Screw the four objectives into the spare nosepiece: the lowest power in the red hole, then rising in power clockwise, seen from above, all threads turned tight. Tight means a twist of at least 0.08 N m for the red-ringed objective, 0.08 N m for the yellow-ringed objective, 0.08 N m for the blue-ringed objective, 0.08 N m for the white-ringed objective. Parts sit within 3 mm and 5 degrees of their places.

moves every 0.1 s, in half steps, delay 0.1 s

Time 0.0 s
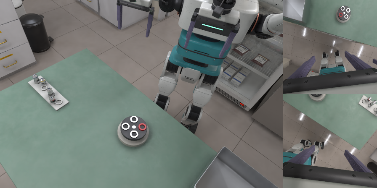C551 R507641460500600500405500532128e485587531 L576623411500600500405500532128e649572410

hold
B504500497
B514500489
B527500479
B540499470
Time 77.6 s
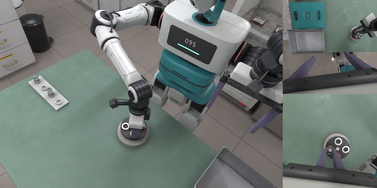C551 R515686350500600500519500598022e478607416 L583623335500600500419500558128e653584341

R496500502500608500500
R496500502500608500500
R496500504500610500500e506482500
R498500504502610500500
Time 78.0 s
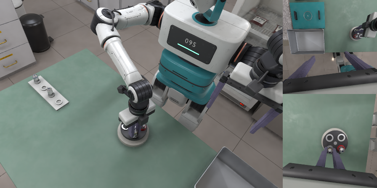C551 R514686350500600499586500552022e479604416 L583623335500600500419500558128e653584341

R498500504502608500500
R498500504500608500500
R498500504500608500500e510478500
R498500504502608500500
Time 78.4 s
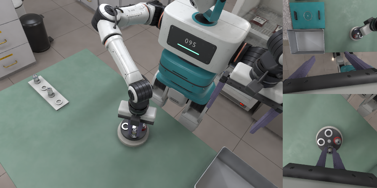C551 R514686350500600499596500471022e481601416 L583623335500600500419500558128e653584341

R498500504500608500500
R500500504500608500500
R500500504500610500500
R500500504500608500500e516476500
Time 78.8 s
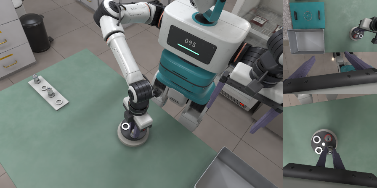C551 R514686350500600499543500410022e483596416 L583623335500600500419500558128e652584341

R500500502500608500500
R500500502500608500500
R500500502500600500500
R500500502500562500500
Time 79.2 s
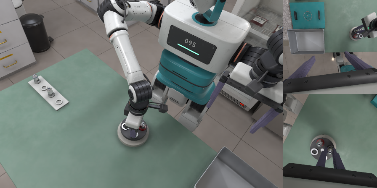C551 R514686351500600500462500407022e487592415 L583623335500600500419500558128e652584341

R500500502500522500500
hold
hold
R500500502500498500514
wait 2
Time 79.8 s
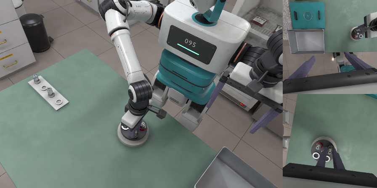C551 R514686351500600500446500416022e489590415 L583623335500600500419500558128e652584341

hold
hold
R500498498
R500498498500492500500
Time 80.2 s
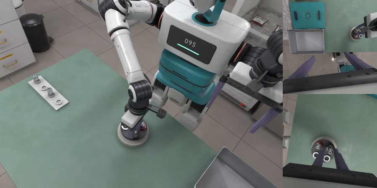C551 R514686351500600500446500416036e488590415 L583623335500600500419500558128e652584341

R500500500500454500500
R500502500500414500500
R500500500500398500500
R500500500500396500500
